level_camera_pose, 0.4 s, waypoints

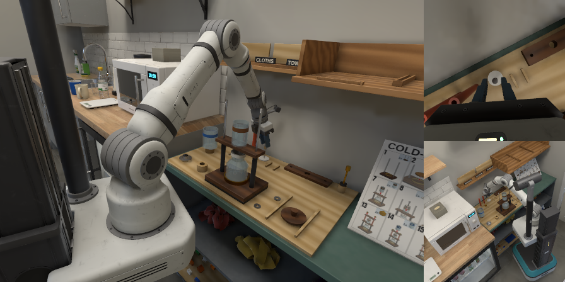R 267 421 971, 31 94 13, 37 0 -93, 30. Base. Camera 520, 1 40 92, 100 -4 0
R567605493531594513537500407030 B500500500

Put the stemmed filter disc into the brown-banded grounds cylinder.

R568608493532594513537500407030
